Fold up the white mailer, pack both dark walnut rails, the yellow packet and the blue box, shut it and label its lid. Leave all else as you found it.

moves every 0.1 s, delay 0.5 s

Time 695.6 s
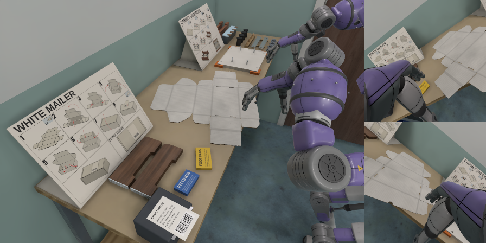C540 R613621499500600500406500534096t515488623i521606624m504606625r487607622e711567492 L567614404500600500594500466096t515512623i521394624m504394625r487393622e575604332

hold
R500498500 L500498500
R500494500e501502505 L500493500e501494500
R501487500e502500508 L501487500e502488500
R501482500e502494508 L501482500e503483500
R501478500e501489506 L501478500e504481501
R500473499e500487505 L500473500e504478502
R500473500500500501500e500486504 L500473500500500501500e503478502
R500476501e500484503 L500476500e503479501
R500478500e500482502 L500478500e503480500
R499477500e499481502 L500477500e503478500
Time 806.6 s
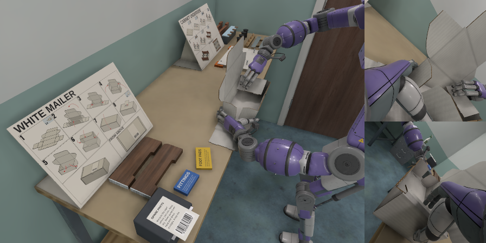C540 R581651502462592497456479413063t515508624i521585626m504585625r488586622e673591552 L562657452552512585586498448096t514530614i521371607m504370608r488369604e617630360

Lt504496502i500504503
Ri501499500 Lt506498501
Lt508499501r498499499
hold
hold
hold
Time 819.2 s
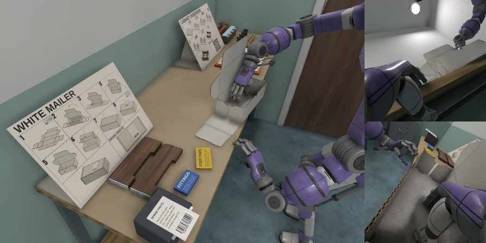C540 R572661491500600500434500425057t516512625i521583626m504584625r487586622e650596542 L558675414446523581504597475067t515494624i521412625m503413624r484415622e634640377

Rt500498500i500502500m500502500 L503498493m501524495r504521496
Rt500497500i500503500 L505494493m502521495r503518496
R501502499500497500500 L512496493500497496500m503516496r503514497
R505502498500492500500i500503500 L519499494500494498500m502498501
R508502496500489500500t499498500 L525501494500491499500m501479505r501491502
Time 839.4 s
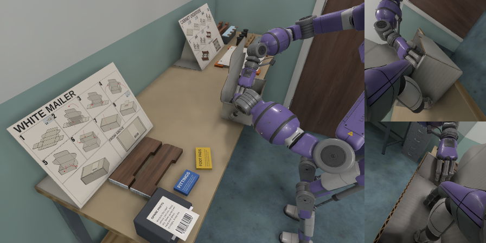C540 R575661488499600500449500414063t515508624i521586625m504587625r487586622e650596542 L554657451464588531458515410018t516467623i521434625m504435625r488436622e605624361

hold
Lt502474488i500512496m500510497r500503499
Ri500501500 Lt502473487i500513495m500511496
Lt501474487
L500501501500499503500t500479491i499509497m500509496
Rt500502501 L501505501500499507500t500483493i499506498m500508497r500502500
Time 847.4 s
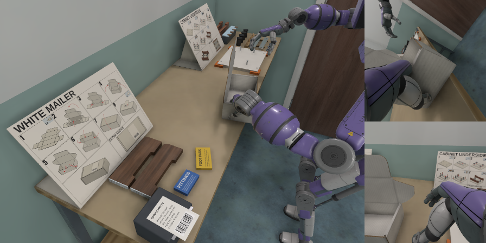C540 R598622534469583453412493547073t515503624i521591625m504591625r487591622e710589549 L553659451464588530459514410003t516460623i522441625m505442625r488442620e605624360

hold
hold
B504500500
B515502500
R499501501 L499500501 B531504500
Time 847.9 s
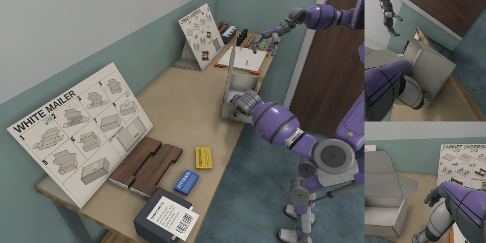C540 R601623532475582449410500544073t515503624i521591625m504591625r487591622e711589548 L553659451464588530459514410003t516460623i522441625m505442625r488442620e605624360

B545505500
B557506500
B561506500
B561507501
B557506501
B548505500
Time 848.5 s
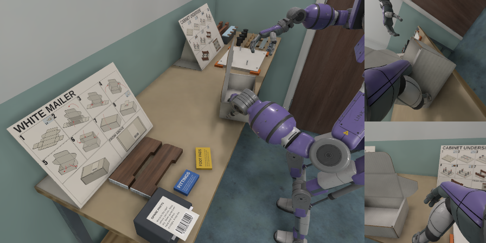C540 R599622533474582449410499544073t515503624i521591625m504591625r487591622e705589550 L551658452464588530459514410003t516460623i522441625m505442625r488442620e600624362

B535504500
B519502500
R503498498500500500500 Lt504474487i498516493m499513493
hold
hold
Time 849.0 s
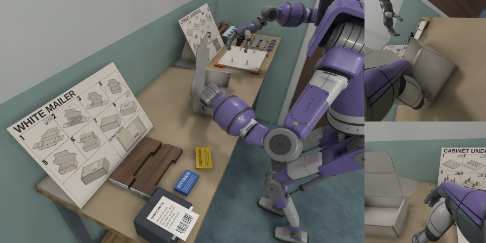C540 R567623544475582449410500544073t515503624i521591625m504591625r487591622e677589560 L519659462464588530459514410003t516460623i522441625m505442625r488442620e571624372

hold
Lm502511494
L500500500501500500500
hold
hold
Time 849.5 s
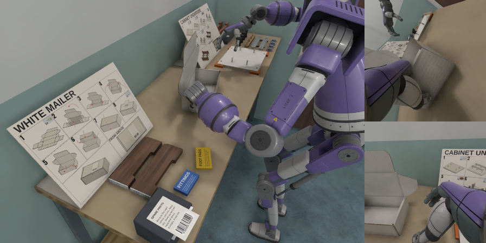C540 R558623547475582448410500543073t515503624i521591625m504591625r487591622e667589563 L510658465464588530459514410003t516460623i521441625m503443625r488442620e562624375

hold
L501501499501506500500
L502501497501512500500
L501502497500515500500
L501502497500514500500
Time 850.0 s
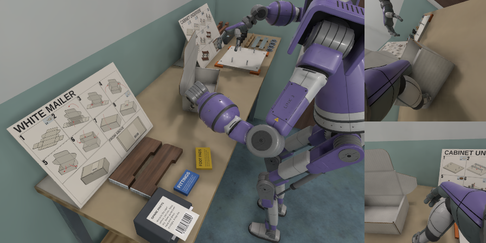C540 R558623547475582449410500544073t515503624i521591625m504591625r487591622e668589563 L511658465464588530459514410003t516460623i520441625m504443624r488442620e562624375

L501502498500509500500
hold
L501502500
hold
L500500500
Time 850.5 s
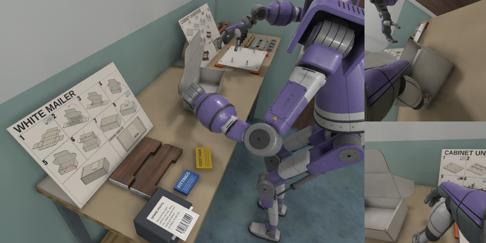C540 R558623547475582449410500544073t515503624i521591625m504591625r487591622e668589563 L511659465468588535448514416003t516460623i520441625m504443624r488443620e560623375

hold
hold
hold
Lt502478490i500514494m501510495r500501500
Lt501490497i500506498m500504498
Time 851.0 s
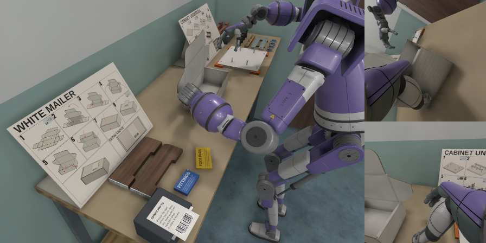C540 R558623547475582449410500544073t515503624i521591625m504591625r487591622e668589563 L511659464471588537441514420003t516460623i520441625m504443624r488443620e558622376

Lt500501500i500499500m500499500r500499500
Lt500501500m500499500
Lt500501500i500498500m500498500r500498500
Lt500501500i500498500m500498500r500497500
Lt500504500i500495500m500496500r500495500
Lt500514500i500488500m500490500r500489501
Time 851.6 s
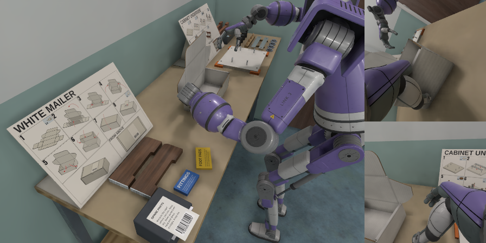C540 R558623547475582449410500544073t515503624i521591625m504591625r487591622e668589563 L511659464471588537441514420004t516460623i521441625m504443624r488443620e558622376

Lt500520500i500484500m500485500r500485501
Lt499520501i500484501m500485501r500482501
Li500491501m500489501r500489500
Li500497500
hold
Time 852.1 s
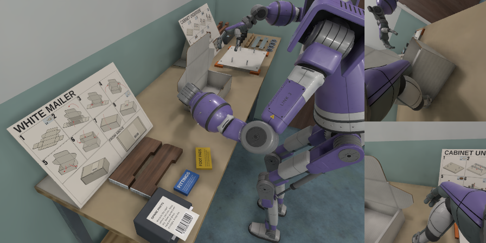C540 R558623547475582449410500544073t515503624i521591625m504591625r487591622e668589563 L511659464471588537441514420011t516464623i521437625m503439625r488439620e558622376

hold
hold
hold
L500499500
L503489501497495498500
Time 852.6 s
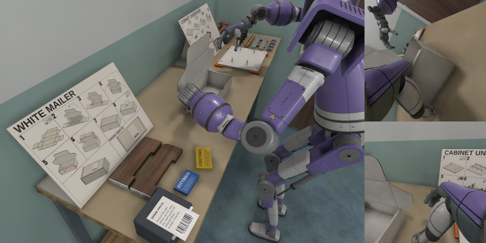C540 R558623547475582449410500544073t515503624i521591625m504591625r487591622e668589563 L511659464471588537441514420052t515486624i521419626m503421626r488420621e558622376

L506475503493488495500
L507464502491485494500
L505461499491484494500
L502460494493485493500
L499460489493487493500
L498472490495492494500
L499488496
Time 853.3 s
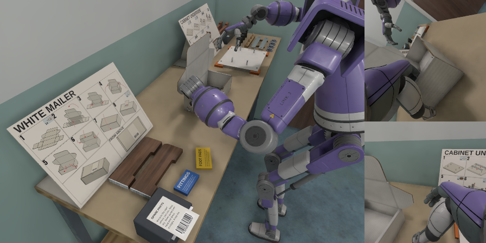C540 R558623547475582449410500544073t515503624i521591625m504591625r487591622e668589563 L513652465471591529451512414052t515487624i521420625m503420626r488420621e557621375

hold
L500500500
L500500499500499500500i500499500m501499500r500499500
L498500494501493499500t500506500i500494500m501493500r500493500
L496501488501486497500t500511500i500489500m500489500r500489500
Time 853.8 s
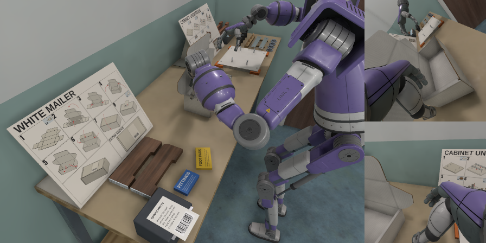C540 R558623547475582449410500544073t515503624i521591625m504591625r487591622e668589563 L514635461477596512470505405052t515487624i521420625m503420626r488419621e550615374

L495501484501482495500
L495501483501480495500
L495501484502480495500
L495501484502480495500e513503490
L494501483501480495500e513503491
L494501483501480495500e512502492
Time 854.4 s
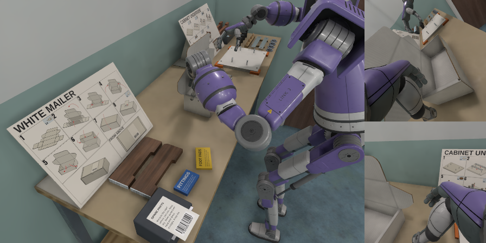C540 R558623547475582448410500544073t515503624i521591625m504591625r487591622e668589563 L513635459477597511477506403059t515490624i521416625m504416626r488416621e552614372

L494500483501481495500e511501492
L495501483501481495500
L495500483501480495500
L494501482501480495500
L494501483501480495500
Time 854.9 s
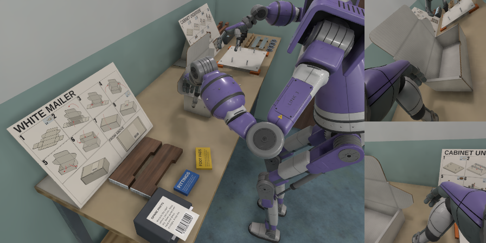C540 R558623547475582448410500544073t515503624i521591625m504591625r487591622e668589563 L511636450483598507512509401074t515498624i521409625m504409626r488409621e558615365

L495501483501480495500
L495500483501480495500
L495500483501481495500
L494501483501480495500
L494501482501480495500
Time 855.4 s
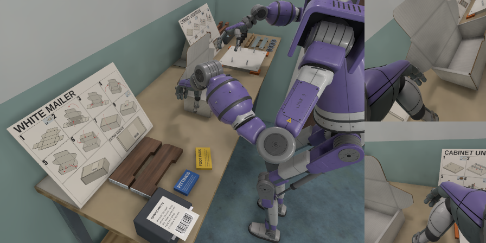C540 R558623547475582448410500544073t515503624i521591625m504591625r487591622e668589563 L508636441491599505550508414074t515498624i521409625m504409626r488409621e564616361

L492502479500482495500
L490504475500484496500
L484508467500490498500e509499493
L478512458
L475514452500499500500
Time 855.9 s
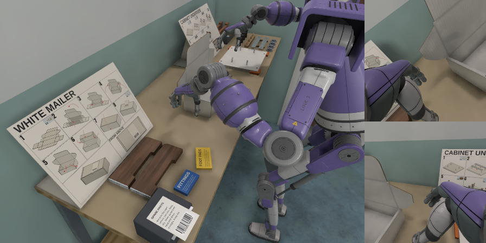C540 R558623547475582449410500544073t515503624i521591625m504591625r487591622e668589563 L505636432499600505577504437074t515498624i521409625m504409626r488409621e568618360

L473515450
L473515450
L474515451
L474514451
L475514453
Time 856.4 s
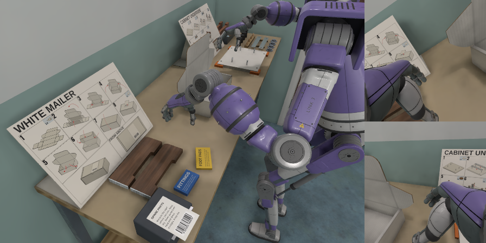C540 R558623547475582448410500544073t515503624i521591625m504591625r487591622e668589563 L500638419503600506590500455074t515498624i521409625m504409626r488409621e572617357

L482509466
L492505485
L499501498
hold
L500501500500499500500
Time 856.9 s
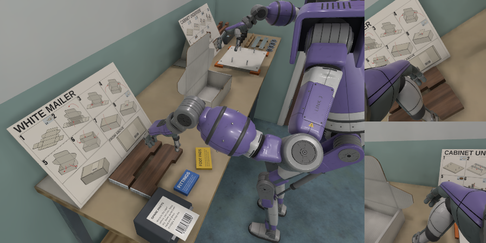C540 R558623547475582449410500544073t515503624i521591625m504591625r487591622e668589563 L485647391503600507590500456074t515498624i521409625m504409626r488409621e573612352

L500508500
L500517500
L500523501
L500523501
L500520500
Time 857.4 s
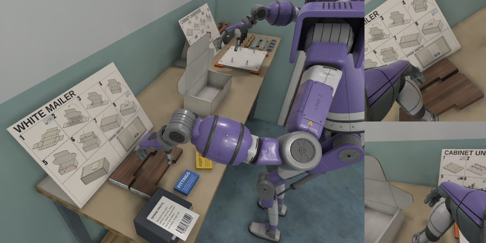C540 R558623547475582449410500544073t515503624i521591625m504591625r487591622e668589563 L480649383503600506590500456074t515498624i521409625m504409626r488409621e571610351

L501517500
L500510500
L500504500
Lm500499500
hold
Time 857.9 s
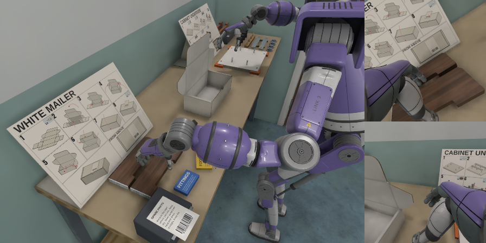C540 R558623547475582449410500544073t515503624i521591625m504591625r487591622e668589563 L480657383503600507590500456074t515498624i521409625m504409626r488409621e572613353

Lt500498500i500502500m500501500r500502500
L499503500t500492500i500507500m500507500r500508500
L498503501t500488500i500512500m500512500r500513500
L498503501t500488500i500512500m500512500r500512500
Lt500497500i501500500m500498500r500502500
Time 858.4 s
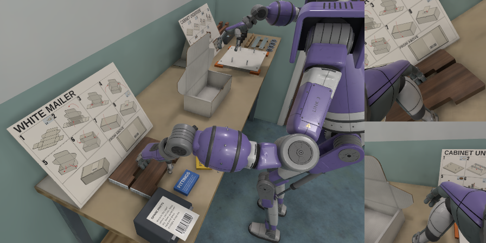C540 R558623547475582449410500544073t515503624i521591625m504591625r487591622e668589563 L480661383502600507590501456074t515498624i521409625m504410625r488409621e573615354

Lt501485499i500502500m500498499r500501500
Lt502474497i500507499m500501499
Lt502473497i499511499m500504499r500503500
Lt501472496i499516498m500510499
Li499517498
hold
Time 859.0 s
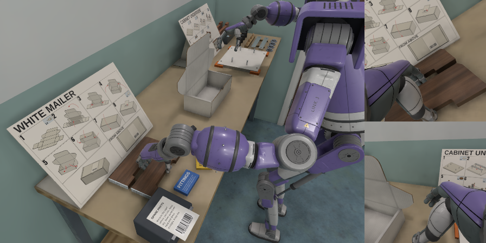C540 R558623547475582449410500544073t515503624i521591625m504591625r487591622e668589563 L479662383503600507590501456061t515494624i521418626m504418626r488418621e572615355

hold
L500492500
L500484500e499497498
L500477500e498496497
L501477503
L509476519
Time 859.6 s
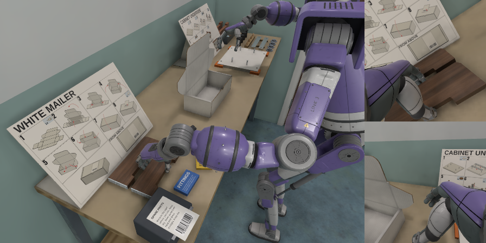C540 R558623547475582449410500544073t515503624i521591625m504591625r487591622e668589563 L479662383503600506590500456059t515490624i521416625m504416625r488416621e571615355

L517477537500501500500
L522477547
L523477549500501500500t500472496
L522477548
L522477548500501499500
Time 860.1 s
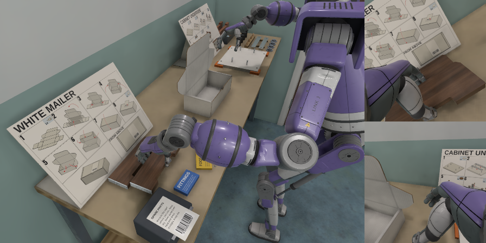C540 R558623547475582449410500544073t515503624i521591625m504591625r487591622e668589563 L480653384503600506590500457059t516490624i520417625m503417625r487417622e571613354

L522480548
L524484549501501500500t499472495m501509499
L525490550501501501500e491514522
L526495551501501501500
L526498551501501501500
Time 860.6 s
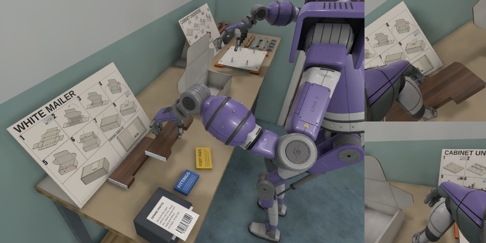C540 R558623547475582449410500544073t515503624i521591625m504591625r487591622e668589563 L491641408502600506590500456058t515490625i520417625m503417625r487417622e572615355

L527499551501501501500
L527498551501501501500
L526498550501501501500
L527498552501501501500
L527498551501500501500
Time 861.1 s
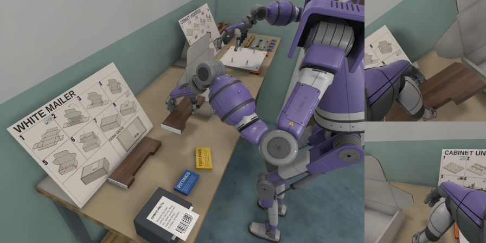C540 R558623547475582449410500544073t515503624i521591625m504591625r487591622e667589563 L504636433502600507589501455058t514490625i520417625m504416625r487416622e566620364

L525500548
L523502545500500499500
L522503543500501498500
L521503541499501498500
L521504540499500498500
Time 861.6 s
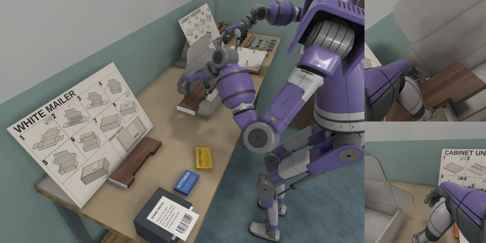C540 R558623547475582449410500544073t515503624i521591625m504591625r487591622e667589563 L517635460500600508589504454058t514490625i520417625m504416625r488416622e562628382

L520505537499500498500e499499533
L513513525e500500515
L504523509e505503496
L500530500500500499500e510506487
L500530498e510506487
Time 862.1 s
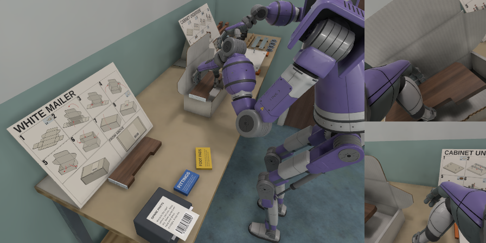C540 R558623547475582449410500544073t515503624i521591625m504591625r487591622e667589563 L528636480501600507588502453058t514490625i520417625m504416625r488416622e562632404

L500529499e510505488
L500527500e509504489
L500523500
L501518499
L500514500
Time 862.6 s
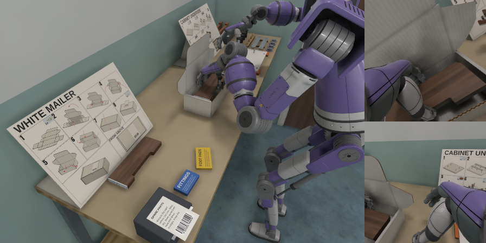C540 R558623547475582449410500544073t515503624i521591625m504591625r487591622e668589563 L533647490503600506589500454058t514490625i520417625m504416625r488416622e564633410

L500512500
L500507500
hold
hold
L500499500
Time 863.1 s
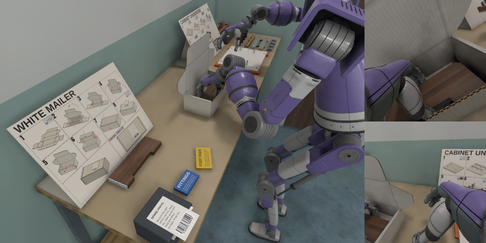C540 R558623547475582449410500544073t515503624i521591625m504591625r487591622e668589563 L533659490504600506589500453058t514490625i520417625m504416625r488416622e568635406

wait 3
L500500500t501483498i500509499m500505499r500503500
Lt500497500i500502500m500501500r500501500
Lt500501500i500499500m500499500r500499500
Lt500501500i500498500m500498500r500498500
Lt500501500i500498500m500497500r500497500
Lt500502500i500497500m500497500r500497500
Li500498500r500498500
Li500499500
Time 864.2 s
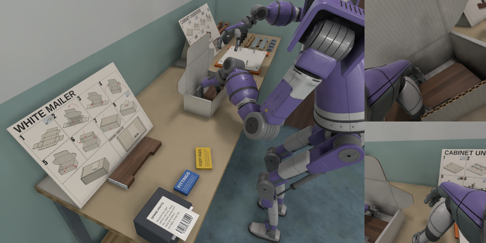C540 R558623547475582449410500544073t515503624i521591625m504591625r487591622e668589563 L533661490503600506589500453060t514492624i521416625m504416625r487416622e569635405

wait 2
L500497500
L500487500
L499475500
L498463498
L498455496
L497451494
L497458495
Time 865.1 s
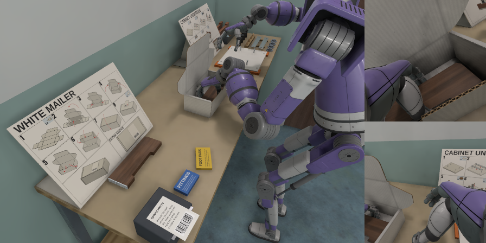C540 R558623547475582449410500544073t515503624i521591625m504591625r487591622e668589563 L533660490504600506589500454067t514494625i521413625m504413625r487413622e569635405

L498475497
hold
hold
L500500500m500501500
L497499493499500501500t500504500i500496500m500496500r500495500e496498493
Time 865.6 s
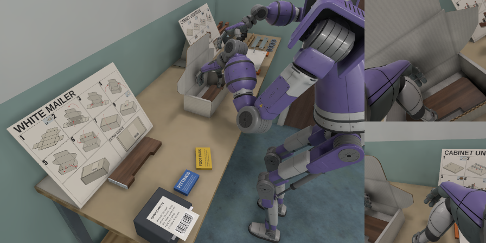C540 R558623547475582449410500544073t515503624i521591625m504591625r487591622e668589563 L532642489503600507589500454067t514494625i521413625m504413625r487413622e563633410

L490498474498500501500e494497477
L483498457497499501500e494497463
L481498450497499501500r500499500
L480497449497499502500
L479497451
L476499451t501500500
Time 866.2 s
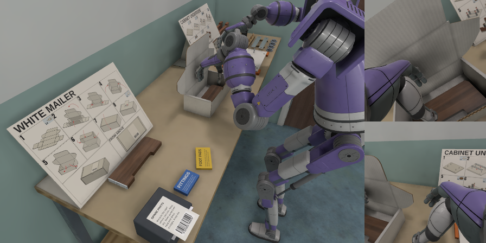C540 R558623547475582449410500544073t515503624i521591625m504591625r487591622e668589563 L532636488503600506589500453067t514494625i521413625m504413625r487413622e560631412

L472501453
L470503455501499499500
L468504455502499499500
L468504455503499499500
L468504454503499499500
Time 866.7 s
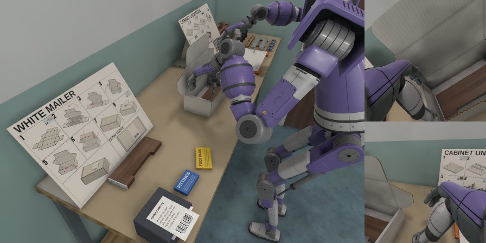C540 R558623547475582448410500544073t515503624i521591625m504591625r487591622e668589563 L522634463500600502589500455074t514498625i521409625m504409625r487408622e559629391

L467505455502499499500
L465508459
L463511462
L461512463500499500500
L462513464
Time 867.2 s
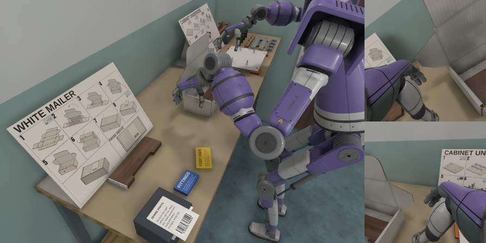C540 R558623547475582448410500544073t515503624i521591625m504591625r487591622e668589563 L507635440502600504589500455074t515498625i521409625m504409625r487408622e563622371

L462513464
L461513463
L461513463500499501500
L462513464
L462513465
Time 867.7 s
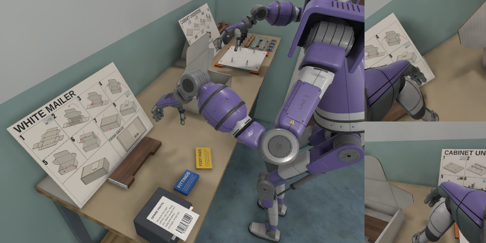C540 R558623547475582449410500544073t515503624i521591625m504591625r487591622e668589563 L489640419503600506590500456074t515498625i521409625m504409625r487408622e564616361

L467511470
L482506484
hold
hold
hold
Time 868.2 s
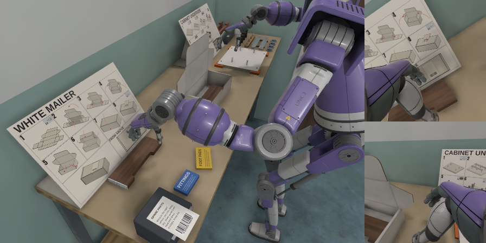C540 R558623547475582449410500544073t515503624i521591625m504591625r487591622e668589563 L469647400503600507590500457074t515498625i521409625m504409625r487408622e557611362

L500500500
hold
L499500500
hold
hold
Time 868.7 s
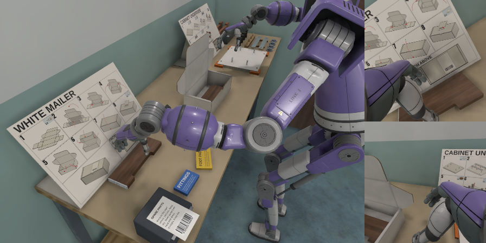C540 R558623547475582449410500544073t515503624i521591625m504591625r487591622e668589563 L460649392503600506590500457074t515498625i521409625m504409625r487408622e552609364

hold
L500512500
L500523500
L501527500
L500519499
L500511500
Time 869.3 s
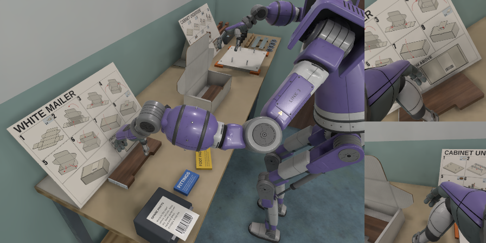C540 R558623547475582449410500544073t515503624i521591625m504591625r487591622e668589563 L460649392503600506590500457074t515498625i521409625m504409625r487408622e552609364

hold
hold
L502502499t500498500i500504500m500503500r500503500
L505502498t500492500i500509500m500508500r500508500
L507502497t500489500i500513500m500512500r500512500
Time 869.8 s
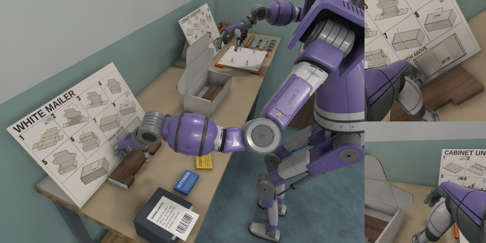C540 R558623547475582449410500544073t515503624i521591625m504591625r487591622e667589563 L460659392503600506590500457074t515498625i521409625m504409625r487408622e553611367

L507502496t500489500i500499500m500498500r500511500
L504505498t500497500i500501500m500499500r500505500
L502508499t500487499i500507499m500502499r500501500
L501507500t501478498i500514499m500508499r500503500
L500503500t501475497i500514499m500508499r500504499
Lt501473496i500516499m500509499
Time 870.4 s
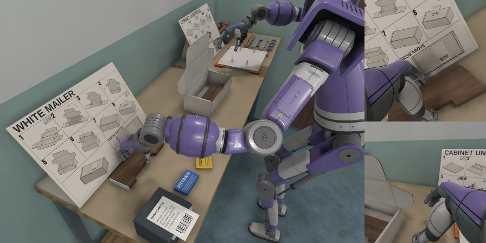C540 R558623547475582449410500544073t515503624i521591625m504591625r487591622e668589563 L461660392503600506590500457065t515494625i521415625m504414625r487413622e554612366

hold
Li500516498r501505500
hold
hold
L500493500
L501485500
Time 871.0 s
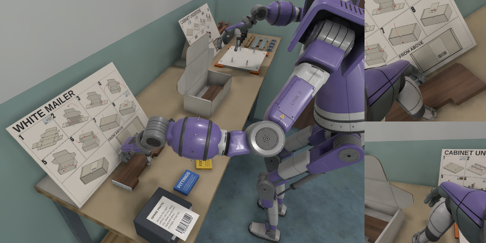C540 R558623547475582449410500544073t515503624i521591625m504591625r487591622e668589563 L463661391503600506590500457059t515491625i521417625m504417625r487417622e555613365

L500478500
L503477502
L514477513
L528478525
L537480532
L538480533500501499500e518506492
L538480533500502499500
L537480533
